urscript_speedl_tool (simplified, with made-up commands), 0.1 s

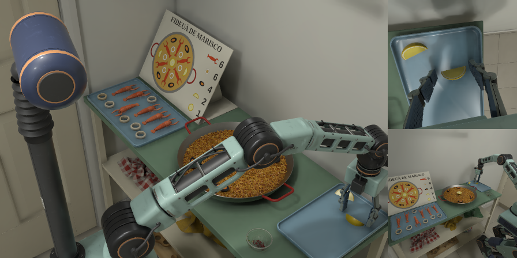R 477 1087 1001, 5 100 5, 71 0 -70, 74. Base. Camera 1898, 0 61 79, 100 0 0

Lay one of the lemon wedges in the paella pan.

speedl(in_tool([0.000, 0.000, 0.034, -0.03, -0.15, 0.00]), a=5)
rq_move(118)
set_base([0.000, 0.000, 0.00])
